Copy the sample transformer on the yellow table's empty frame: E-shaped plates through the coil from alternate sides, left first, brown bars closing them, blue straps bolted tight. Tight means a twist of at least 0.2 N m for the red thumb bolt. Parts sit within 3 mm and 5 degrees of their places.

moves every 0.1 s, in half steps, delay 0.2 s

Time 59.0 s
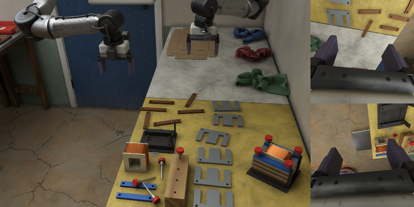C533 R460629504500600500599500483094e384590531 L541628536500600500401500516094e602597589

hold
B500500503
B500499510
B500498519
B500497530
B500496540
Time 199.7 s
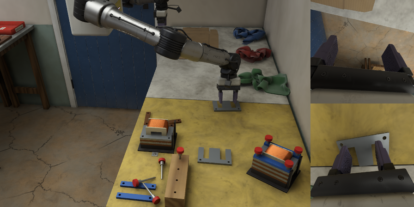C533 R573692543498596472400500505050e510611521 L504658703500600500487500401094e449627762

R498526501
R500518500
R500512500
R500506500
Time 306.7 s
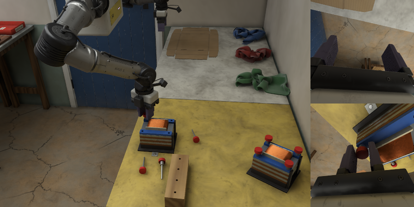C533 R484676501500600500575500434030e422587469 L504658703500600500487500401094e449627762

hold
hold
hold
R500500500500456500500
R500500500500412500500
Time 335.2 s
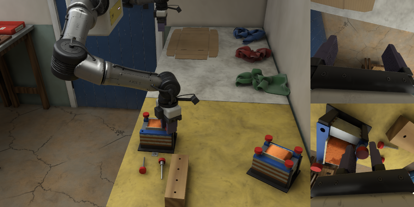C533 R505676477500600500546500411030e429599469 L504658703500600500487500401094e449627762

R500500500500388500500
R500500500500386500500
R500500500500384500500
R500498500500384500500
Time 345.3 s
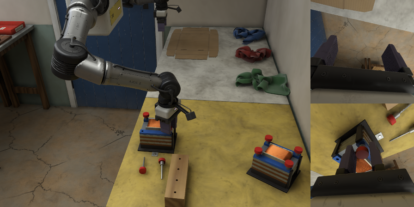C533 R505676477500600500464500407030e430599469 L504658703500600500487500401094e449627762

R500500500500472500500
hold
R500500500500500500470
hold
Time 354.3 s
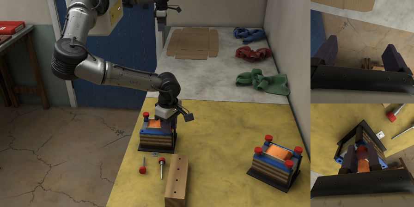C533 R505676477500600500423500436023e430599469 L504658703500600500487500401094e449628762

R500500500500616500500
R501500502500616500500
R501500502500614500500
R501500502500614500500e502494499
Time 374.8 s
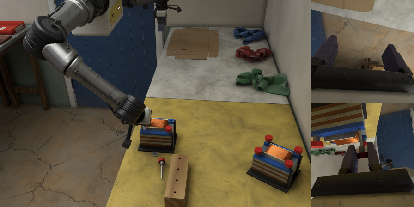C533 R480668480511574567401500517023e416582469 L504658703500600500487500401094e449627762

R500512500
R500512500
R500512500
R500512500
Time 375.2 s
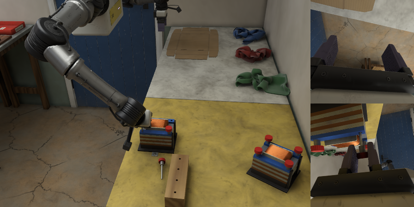C533 R480671480511574567401500517023e417583469 L504658703500600500487500401094e449627762

R500512500
R500512500
R500512500
R500512500
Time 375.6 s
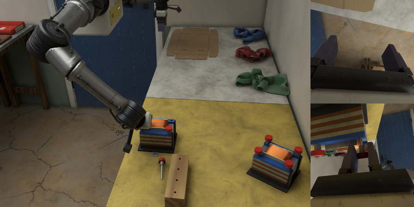C533 R480673480511574567401500517023e418585469 L504658703500600500487500401094e449627762

R500510500
R500508500
R500506500
hold
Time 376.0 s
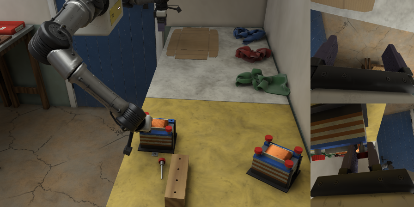C533 R480676480511574567401500517023e419586469 L504658703500600500487500401094e449627762

hold
R499500498500500500510
R499500498500500500508
hold
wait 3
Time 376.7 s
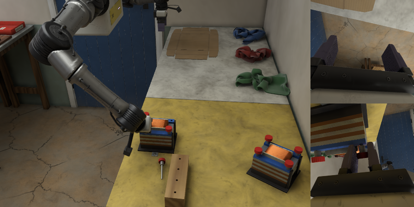C533 R480676480511574567401500517025e419586469 L504658703500600500487500401094e449627762

R501500502
hold
hold
hold
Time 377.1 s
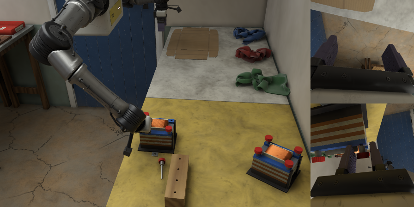C533 R480676480511574567401500517031e419586469 L504658703500600500487500401094e449627762

R501494497
R499488492
R498476486
R496470482499498498505
R497470484495490498500
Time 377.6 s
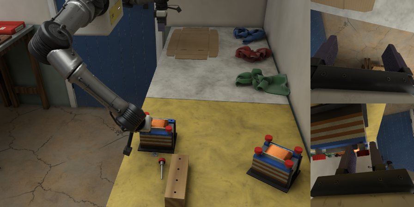C533 R480674479511574567401500517031e418585469 L504658703500600500487500401094e449627762

R495478489491480500500
R497486497486466498500
R497494503481454497500
R496498506474442496500
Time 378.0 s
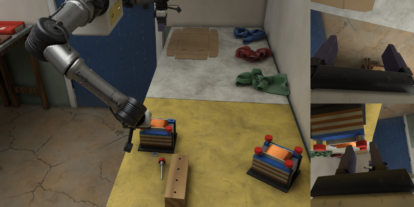C533 R479669477503578563400502503036e417583469 L504658703500600500487500401094e449627762

R495498504472434495500
R497498503472432491500
R500498504473432488500
R500500504474432486500
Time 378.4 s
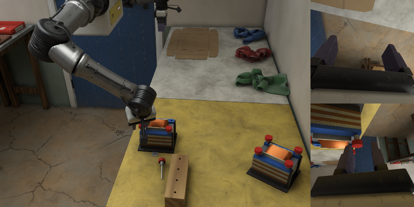C533 R478668477482588544409502459036e419584469 L504658703500600500487500401094e449627762

R502500505476430480500
R502502505481432478500
R503502507482432475500
R504502509486434473500
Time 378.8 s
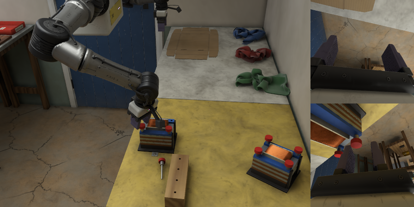C533 R479668479480596517440502420036e418582469 L504658703500600500487500401094e449627762

R506500508488436474500
R506500508492444477500
R505500506495456480500e479492503
R502500505498470486500e484494503
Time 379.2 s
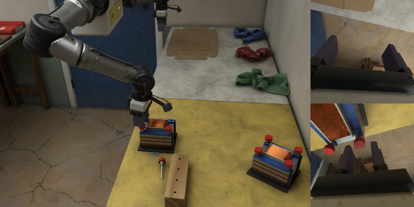C533 R480669480493600502481501402036e415579470 L504658703500600500487500401094e449627762

R502500504499482492500
R501500502498492496500
hold
R500500500500500500500
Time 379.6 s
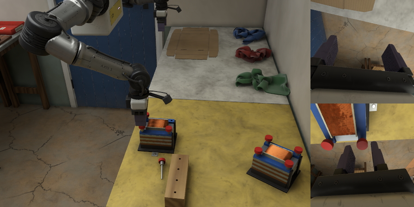C533 R480669481500600500497500400036e413578470 L504658703500600500487500401094e449627762

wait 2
R500504500
R500508500
R500514500
R500520500
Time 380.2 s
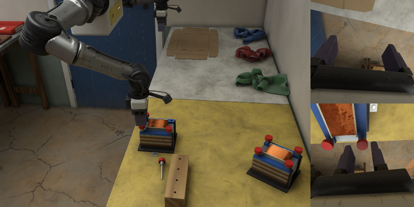C533 R480669481500600500497500400036e413578470 L504658703500600500487500401094e449627762

R499524498
R499522498
R500516500
R501510502
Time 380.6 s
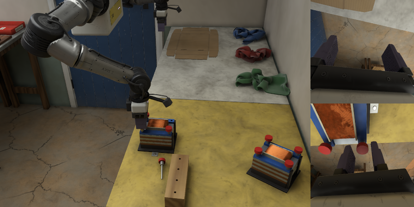C533 R480673481500600500497500400036e415580469 L504658703500600500487500401094e449627762

R500506500
hold
hold
R500500500500500500464
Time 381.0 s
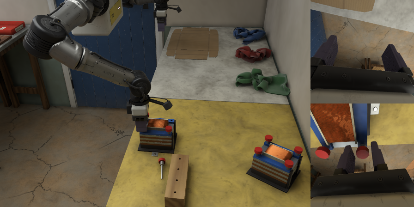C533 R480675481500600500497500400036e415581469 L504658703500600500487500401094e449627762

hold
hold
hold
hold
hold
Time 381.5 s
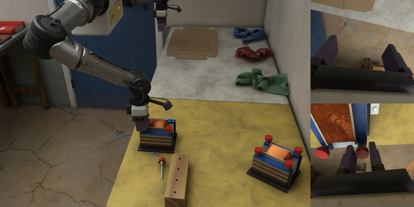C533 R480675481500600500497500400024e415581469 L504658703500600500487500401094e449627762

hold
hold
R500500500500544500500
R500500500500590500500
R500500500500614500500
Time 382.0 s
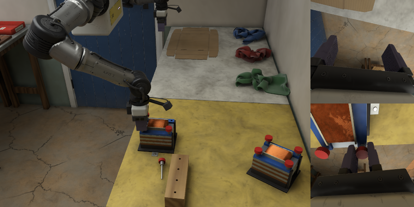C533 R480675481500600500487500401023e415581469 L504658703500600500487500401094e449627762

R500500500500616500500
R500500500500616500500
R500500500500614500500
R500500500500614500500
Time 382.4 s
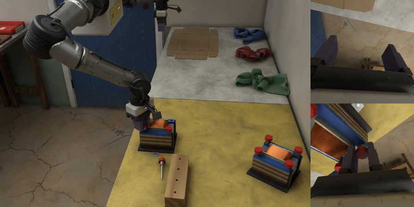C533 R480675481500600500418500442023e415581469 L504658703500600500487500401094e449627762

R500500500500616500500
R500500500500614500500
R500500500500614500500
R500500500500614500500e497506499
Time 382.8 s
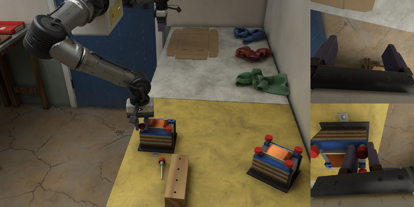C533 R480675481500600500402500520023e416581469 L504658703500600500487500401094e449627762

R500500500500616500500
R500500500500616500500
R500500500500616500500
R500500500500614500500
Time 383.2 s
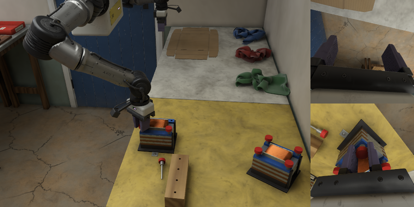C533 R480675481500600500448500585023e415581469 L504658703500600500487500401094e449628762

R500500500500614500500
R500500500500614500500
R500500500500616500500
R500500500500616500500
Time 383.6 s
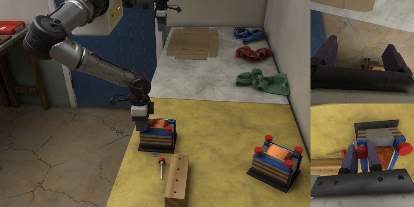C533 R480675481500600500526500597023e415581469 L504658703500600500487500401094e449627762

R500500500500616500500
R500500500500614500500
R500500500500614500500
R500500500500614500500e496504500
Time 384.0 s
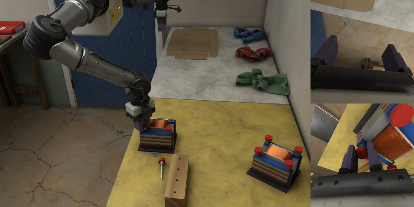C533 R480675481500600500589500546023e415581469 L504658703500600500487500401094e449627762

R500500500500616500500
R500500500500616500500
R500500500500616500510
R500500500500616500507
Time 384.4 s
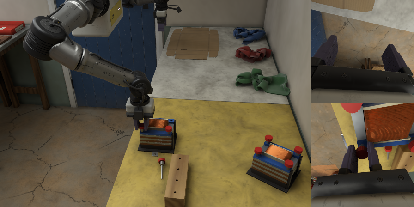C533 R480675481500600500594500467023e415582469 L504658703500600500487500401094e450628762

R500500500500608500500
R500500500500568500500
R500500500500528500500
hold
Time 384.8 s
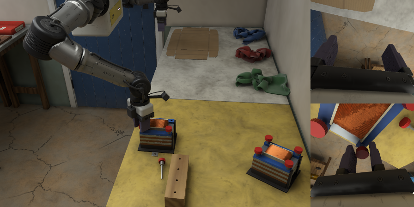C533 R480675481500600500551500414033e415582469 L504658703500600500487500401094e450628762

hold
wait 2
R500500500500454500500
R500500500500408500500
R500500500500384500500
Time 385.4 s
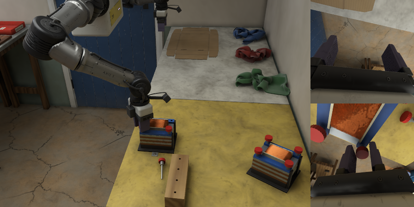C533 R480675481500600500551500414030e415582469 L504658703500600500487500401094e450628762

R500500500500384500500
R500500500500384500500
R500500500500384500500e496504500 Le499500498
R500500500500384500500
